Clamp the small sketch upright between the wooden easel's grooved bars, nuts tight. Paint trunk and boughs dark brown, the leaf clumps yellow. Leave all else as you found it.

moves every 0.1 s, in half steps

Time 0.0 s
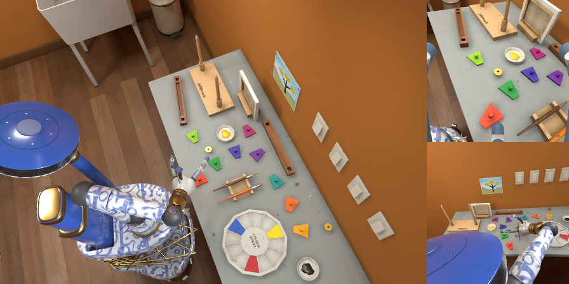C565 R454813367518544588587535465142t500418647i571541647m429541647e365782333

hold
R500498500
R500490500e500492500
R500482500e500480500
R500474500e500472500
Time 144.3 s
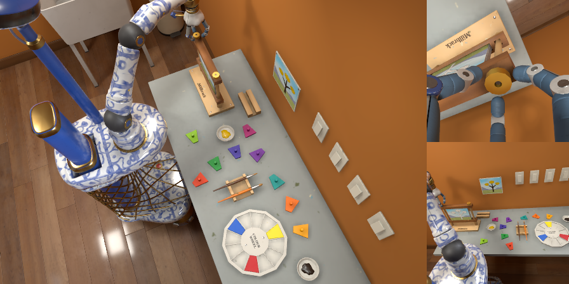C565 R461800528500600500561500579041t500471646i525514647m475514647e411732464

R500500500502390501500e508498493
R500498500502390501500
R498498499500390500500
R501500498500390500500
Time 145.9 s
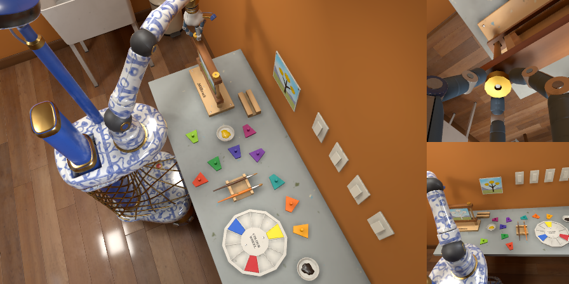C565 R461800528500600500433500426031t500477646i520511647m479512647e422733457

Rt500508496i488493494m514492493
R502500501500514500500t500514493i481489489m521488488
R502500501500554500500t500515493i480488488m522487487e487498509
R502498501500592500500i479488487m522486486
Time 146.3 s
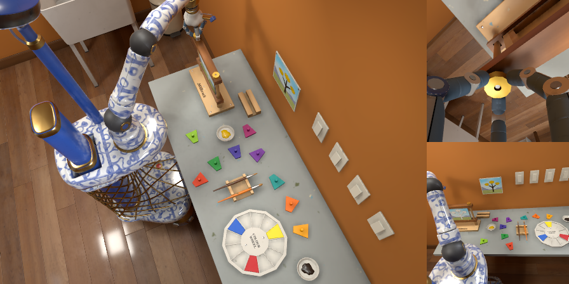C565 R461801528500600500421500439025t500481644i517510645m482512646e421732458

R502498501500608500500
R502498501501612498500m521485487
R502498501501612498500i479489488
R502498501500610500500m520485488
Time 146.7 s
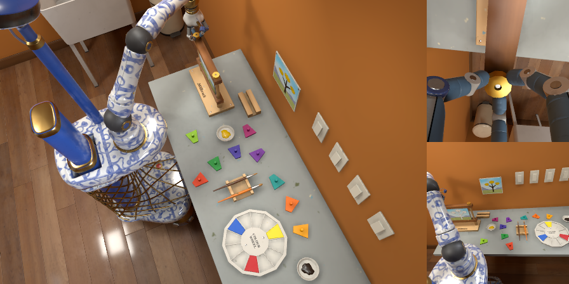C565 R461801528500600500401500516024t500480645i518509645m483512645e418732459

R504496500500610500500
R504496500499612497500
R504498500499612497500
R504496500500610500500t500513494i479490488m518485489
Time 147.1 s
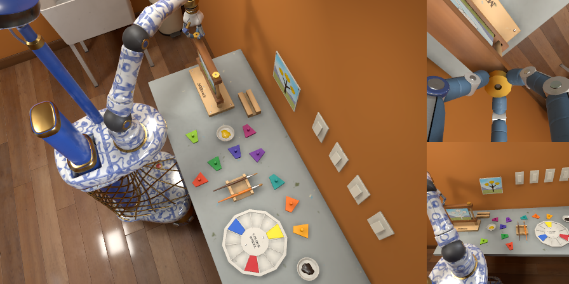C565 R461801528500600499445500583024t500480645i518509645m483512645e415732461

R504496500500612500500
R504496500501612498500
R504496500499612497500t500513494i479492488m517485489
R505496498499610497500e482502516
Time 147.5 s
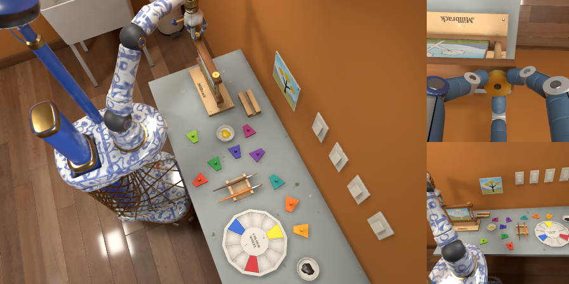C565 R461801528499600500524501597025t500480645i518509645m483511646e412732464

R505496498501610498500t500513494i480492489m516486490
R503496497501612498500i480493489
R503496497501612498500m516487490
R503496497499610497500
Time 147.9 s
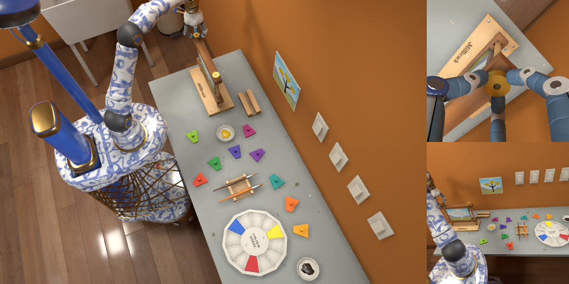C565 R461801528500600500588500548025t500479645i517509645m482511646e409732466

R503496497498610499500i481493490
R503496497501612498500
R503496497501612498500
R502496496501612498500
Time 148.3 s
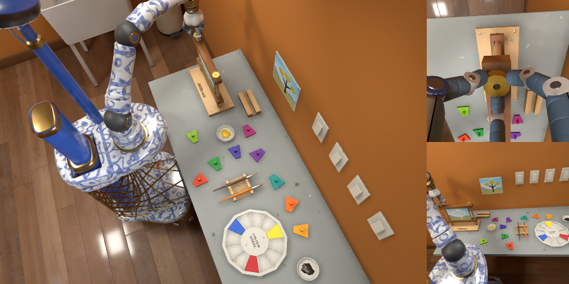C565 R461801528500600500598500478025t500479645i517509645m482510646e406733469

R501496498499610497500
R501496498498610499500e481510518
R501496498500610500500i483492491
R501496498501610498500t500509496i489494494m512492494
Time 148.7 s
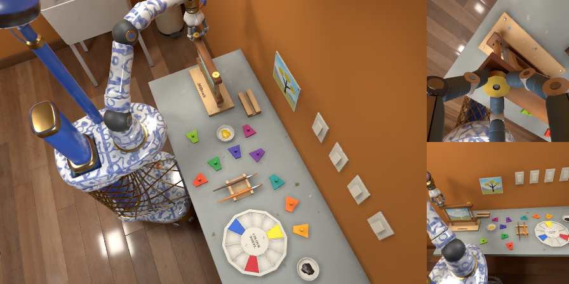C565 R461801528499600500540500408025t500479645i516510645m481510646e403735472

R501496498499610497500t500502499i498498499m503498499
R500496500498610499500t500499500i501500500m500501500
R500496500500608500500t500499500i502501500m500501500
R500496500501582498500t500498500i502501500m499500499
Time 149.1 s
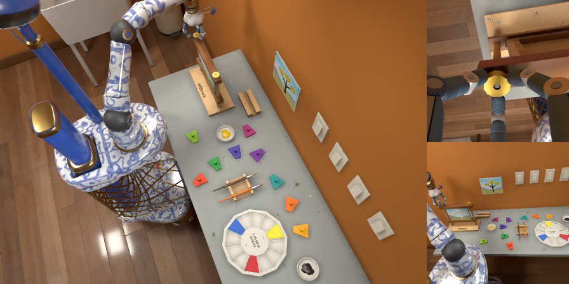C565 R461800527499600500460500408029t500478645i517511645m479513647e400736474

R500498500500500500500t500497500i502501500m498499499
R500500500500426500500t500496500i503502500m498500499
R502500501500396500500t500498500i502501500
R500500500500392500500m499501500
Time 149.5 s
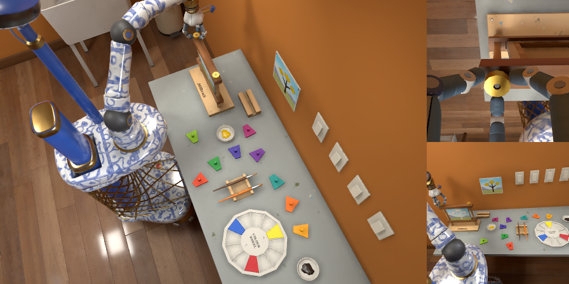C565 R461800528500600500492500400034t500474645i520512645m477512646e401735473

R501500498500394500500t500499500i503501500m498501500e509496491
R499500497499394502500t500498501i503502501
R498500499499394502500i503502501m499501500
R500500500500392500500t500498501i503501501
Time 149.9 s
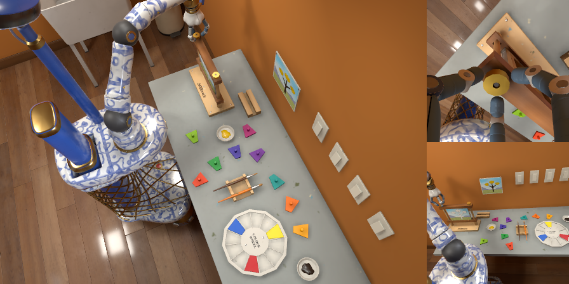C565 R461800528500600499566500425039t500472646i523514646m476513646e404734471

R500500500502392501500
R500498500499392502500
R501498498499394502500
R500500500500394500500
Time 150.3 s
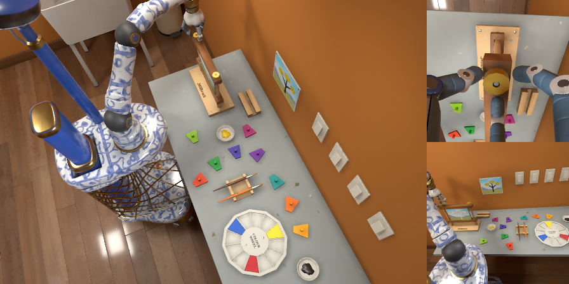C565 R461800528500600499600500497040t500472647i525514646m476514646e407733468

R500500500502394501500
R500500500501394503500
R500500500499392502500
R500500500500392500500
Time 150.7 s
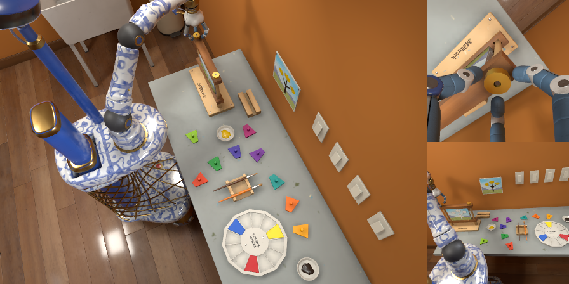C565 R461800528500600500571501571040t500472647i525514646m476514646e410732465

R500500500500394500500e508496493
R501498498500394500500
R500500500499394502500
R501500498499394502500
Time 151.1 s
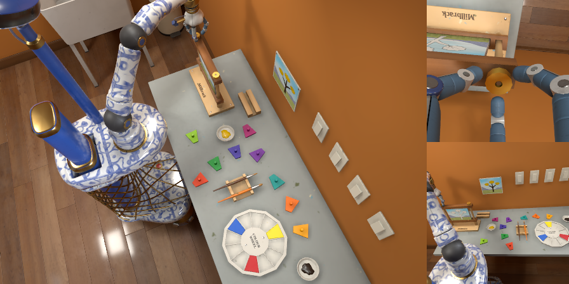C565 R461800528500600500498500600040t500472647i525514646m476514646e413732463

R501500498502394501500
R500498500502392501500
R500498500500392500500
R500500500500394500500t500504500i497499500m502499500
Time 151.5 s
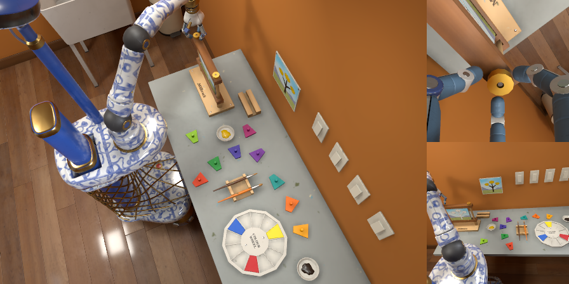C565 R461800528500600500433500574040t500472647i525514646m476514646e416731461

R500500500499394502500t500505500i496498500m503498500
R500500500500406500500t500505500
R500500500500446500500t500505500i496498500m503498500
Ri496498500m503498500
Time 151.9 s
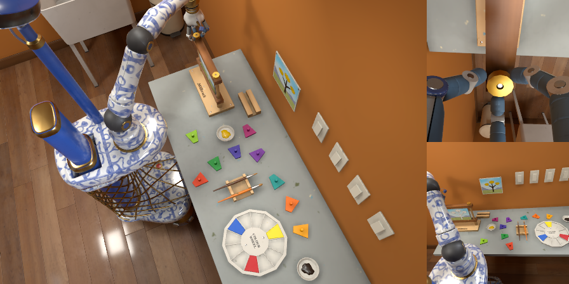C565 R461800528500600500401500510032t500477647i521512646m479512646e419732459

Rm503498500
Rt500502499i497498499m503499499
Rt500507497i491495495m509495496
Rt500514493i481489489m518490490
Rt500521488i472484481m528485482
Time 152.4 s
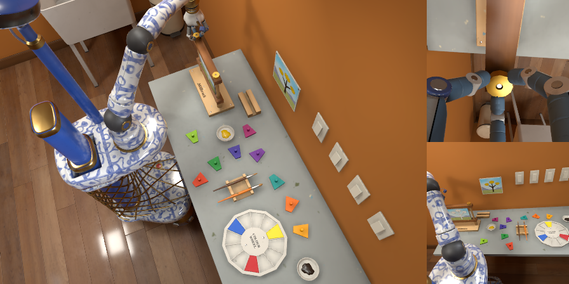C565 R461800528500600499400500510025t500482645i519510646m481511646e419732459

Rm528484482
R500498500500510500500
R500498500500544500500e488498508
R500498500500574500500i472487482
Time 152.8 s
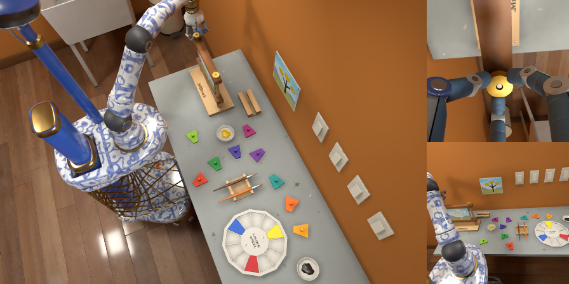C565 R461801528500600499405500532024t500483645i519509645m482511645e418732460

R500498500501584498500
R500498500501588498500
R502498501500588500500
R501498503500588500500
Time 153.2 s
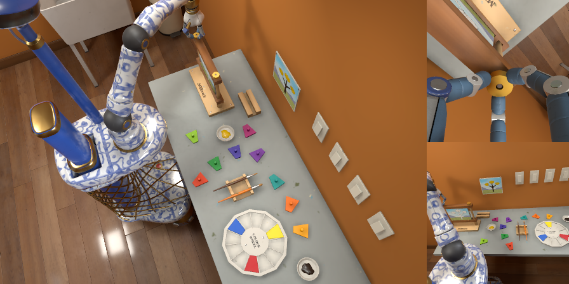C565 R461801527499600500444500583023t500482645i519508645m482511645e415731461

R501496503498588499500
R501496503500584500500i470489482m525483483
R504498502501576498500
R504496502501566498500
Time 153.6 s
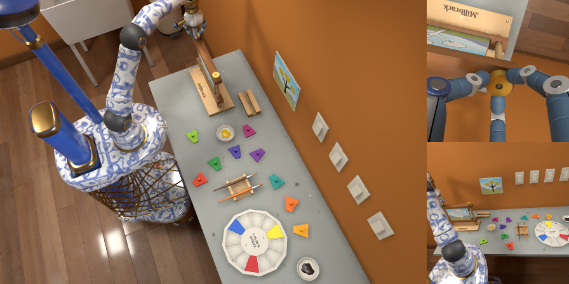C565 R461801527500600500495500600024t500482645i519508645m482510645e413731463

R504496502500562500500
R504496502500562500500
R504496502499562497500
R504496502499562497500t500521489i471490483
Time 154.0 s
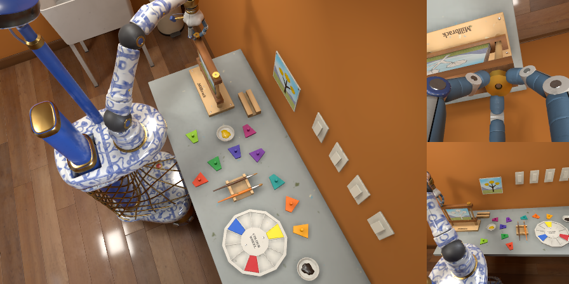C565 R460801528500600499546501589024t500481645i518508645m482509645e411731464

R506496501501564498500
R506496501500562500500
R506496501500562500500
R506496501501562498500
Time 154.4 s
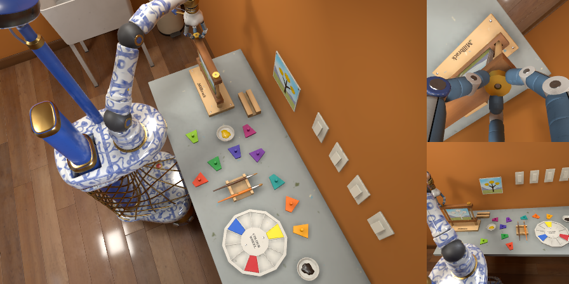C565 R460801528499600499581501558024t500481645i518508645m481508645e410732466

R505496498501562498500e487502509
R505496498501562498500
R505496498501562498500
R505496498499564497500i471492483
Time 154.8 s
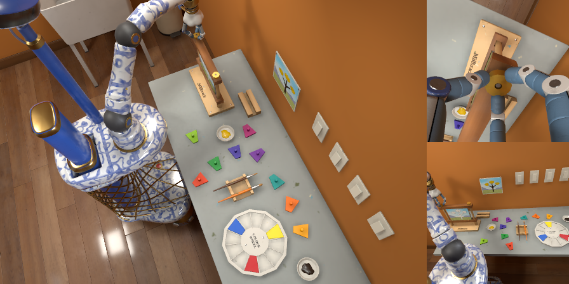C565 R460801528499600500599501516024t500481645i519506645m483511645e407732467

R504496500498564499500
R504496500500558500500i469495483m523482483
R505496498501544498500
R505496498501530498500i468497483m522480483
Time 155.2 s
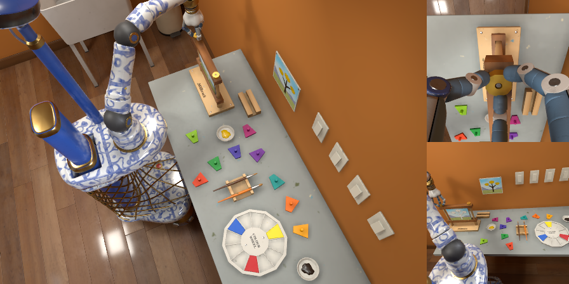C565 R460801528499600500598501479024t500481645i521504645m484513645e406733468

R506496501501524498500i467499483m521478483
R501500498500492500500m521476482
R501500498i466501483m520475482
hold
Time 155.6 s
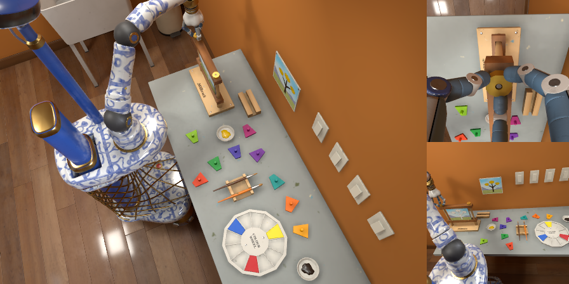C565 R460801528499600500598501481024t500482645i520505645m484514645e406732468

Rt501520489i466501483m520474482
hold
Rt500512494i480497491m513485491
Rt500501500i498500500m502499500
Rt500499500i501500500m500501500
Rt500499500i501502500m499501500
Rt500499500i501502500m498501500
Rt500498500i501503500m497501500
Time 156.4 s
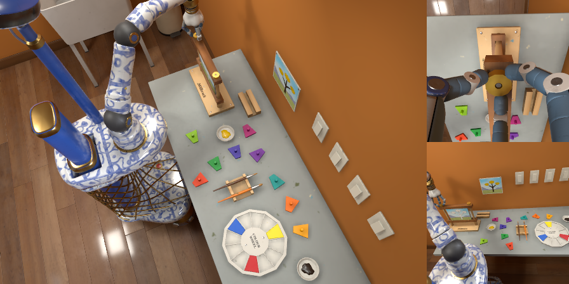C565 R460801528499600500598501481029t500479646i523505646m482515646e406733468

Rt500494500i503506500m495501500
Rt500492500i503507500m495500500
Ri502506501m496499501
Rt500497501i500504501m497499501
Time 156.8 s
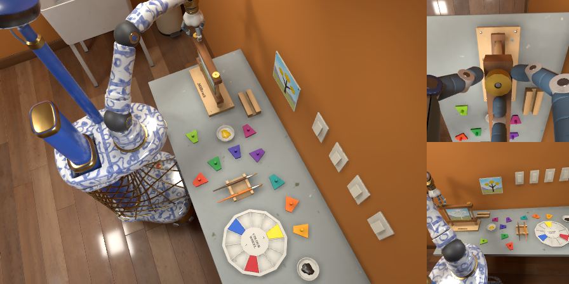C565 R461801527499600500598501481039t500473646i525511646m478516646e406733468

hold
hold
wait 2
R500486500t500499500i501501500m498500500
R502470501t500498500i502502500m497501500
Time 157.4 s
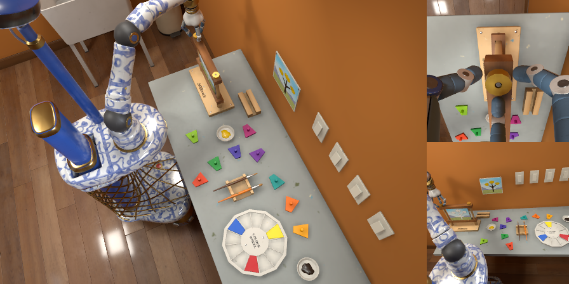C565 R461800528499600500598501481042t500471647i525514647m475515647e406733468

R502454501503498499500t500496500i504502500m496502500
R502448505507496494500t500498500i502501500m498501500
R501458512520488485500t500493500i506503500m494503500
R499474517531478475500t500498500i502501500m498501500
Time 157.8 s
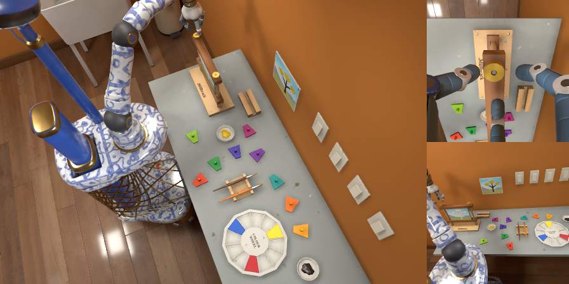C565 R461790529505600507599496485049t500467647i528516647m472516647e404729464

R495482522539474467500t500493500i506504500m494504500
R490482526543470462500t500498500i502501500m498501500
R482480529540466459500t500493500i506504500m494504500
R473480532534464458500t500490500i509505500m491505500
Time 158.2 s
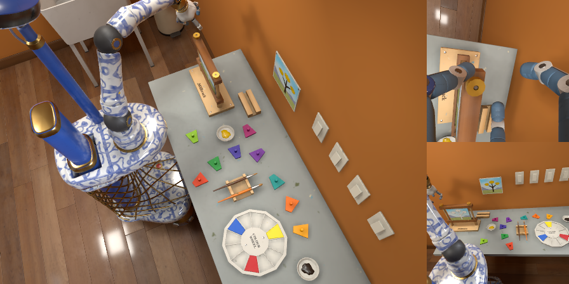C565 R460786536525589539596472503060t500461647i533519647m467519647e394717449

R465482530522466466500t500485500i514508500m487508500
R466486526508472477500t500483500i516509500m484509500
R479492517501484487500t500487500
hold
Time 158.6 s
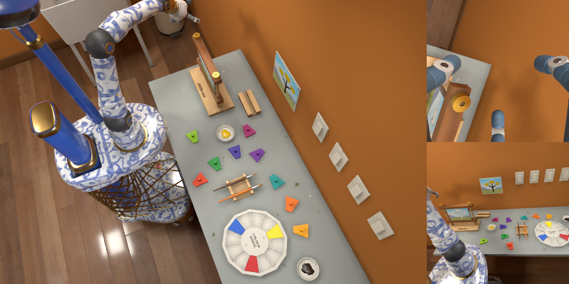C565 R453783542532579553587453518097t500443647i549528647m451528647e391715443

hold
hold
hold
B499495500
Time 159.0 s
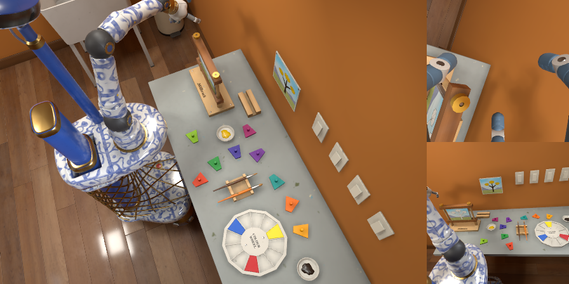C565 R453783542532579553587453518102t500440647i551529647m449530647e391715442

B497486500
R500498496 B496475500
B494466500
B493459500
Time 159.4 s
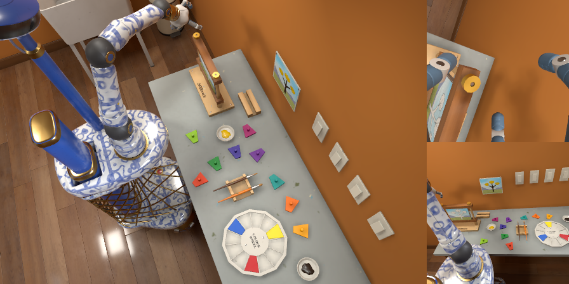C565 R456783530532579553587453518102t500440647i551529647m449530647e392715433

B492454499
B491451499
B491449499
B491449500
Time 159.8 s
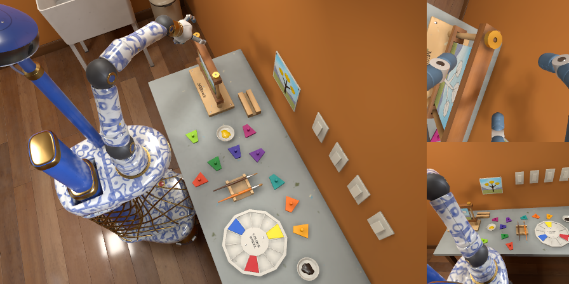C565 R460783508532579553587453517102t500440647i551529647m449530647e396715411

B492452500
B493457500
B494463499
B495471499
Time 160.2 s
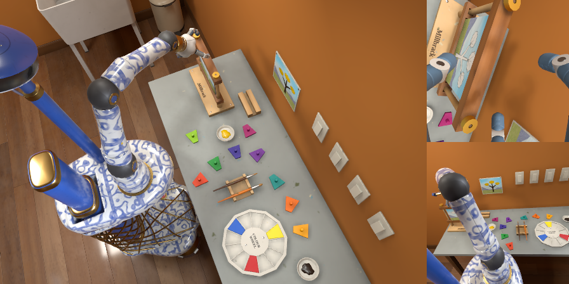C565 R464783489532579553587453517102t500440647i551529647m449530647e400715392

B496481500
B498491500
hold
hold
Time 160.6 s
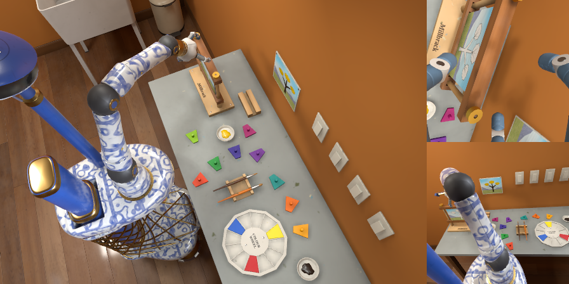C565 R464783486532579553587453517102t500440647i551529647m449530647e401715387

hold
hold
R490510498495490491500
R480522495490478482500
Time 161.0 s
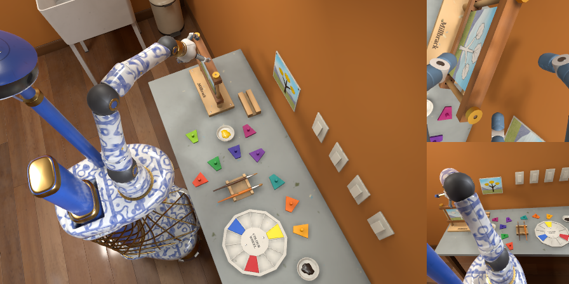C565 R463784486533579553584450523102t500440647i551529647m449530647e400714387

R471532491485468474500
R466542489480460467500
R462544492476456465500
R464544493476456465500
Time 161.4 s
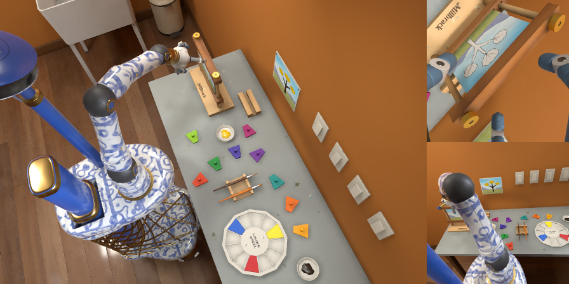C565 R455793484536578551558438553102t500440647i551529647m449530647e398714385

R468544492474456464500
R470546493473456464500
R473550497470458465500
R477554498468462464500
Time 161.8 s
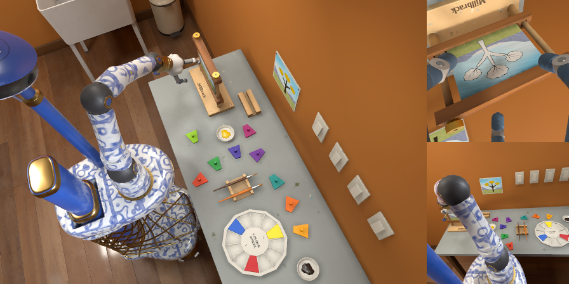C565 R449804483542578547518442579102t500440647i551529647m449530647e395714388

R480558500466466463500
R482558501464470462500
R487548501471480467500
R491534500478488475500
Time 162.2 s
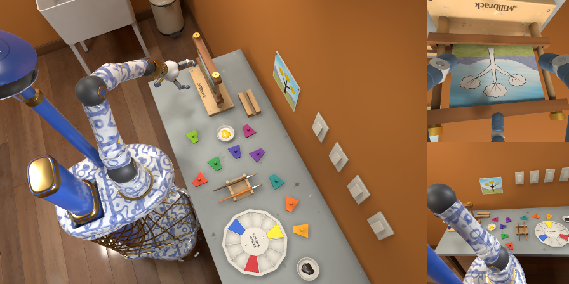C565 R446816483553576539489461591102t500440647i551529647m449530647e388719398

R496520498487494485500
R498510499493498492500
hold
hold
